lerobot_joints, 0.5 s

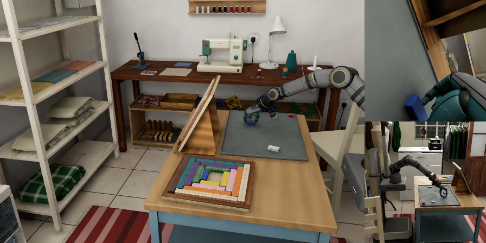R joints 51 53 18 71 -6 15 -49, 541 -386 21, 3 -40 -91, 100 1 2, 17, tips 13 18 105, 12 60 105, 6 37 62. Torso joints 468. Base. Camera 539 1178 702, 21 -89 -40, -98 -21 -3
{"j1.pos": 50.7, "j2.pos": 53.1, "j3.pos": 17.5, "j4.pos": 71.0, "j5.pos": -6.1, "j6.pos": 15.3, "j7.pos": -49.0, "grip.pos": 22, "thumb_x.pos": 12.6, "thumb_y.pos": 18.1, "thumb_z.pos": 104.6, "index_x.pos": 12.4, "index_y.pos": 59.7, "index_z.pos": 105.2, "middle_x.pos": 5.6, "middle_y.pos": 36.7, "middle_z.pos": 62.4, "t1.pos": 467.6, "forward.pos": 0.0, "left.pos": 0.0, "turn_left.pos": 0.0}

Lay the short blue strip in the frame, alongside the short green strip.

{"j1.pos": 50.6, "j2.pos": 53.1, "j3.pos": 17.5, "j4.pos": 71.1, "j5.pos": -6.1, "j6.pos": 15.1, "j7.pos": -49.0, "grip.pos": 0, "thumb_x.pos": 13.6, "thumb_y.pos": 27.8, "thumb_z.pos": 103.2, "index_x.pos": 13.9, "index_y.pos": 49.7, "index_z.pos": 104.0, "middle_x.pos": 5.6, "middle_y.pos": 36.7, "middle_z.pos": 62.0, "t1.pos": 467.6, "forward.pos": 0.0, "left.pos": 0.2, "turn_left.pos": 0.0}
